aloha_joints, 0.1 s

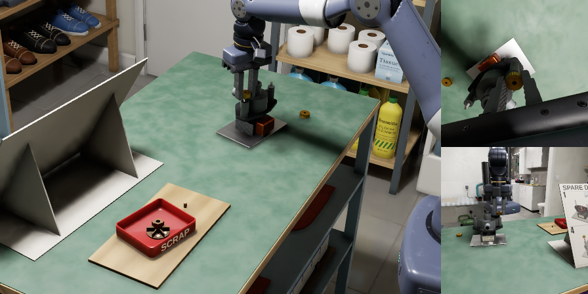R joints 22 53 50 0 77 -165, 612 -224 134, 0 0 -100, 61 80 0, 26. Torso joints 527. Camera 159 1270 969, 27 -80 -54, -94 -34 3
[0.385, 0.929, 0.869, -0.001, 1.341, -2.876, 0.23, 0.527]

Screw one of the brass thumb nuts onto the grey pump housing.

[0.386, 0.936, 0.876, -0.001, 1.327, -2.876, 0.01, 0.527]
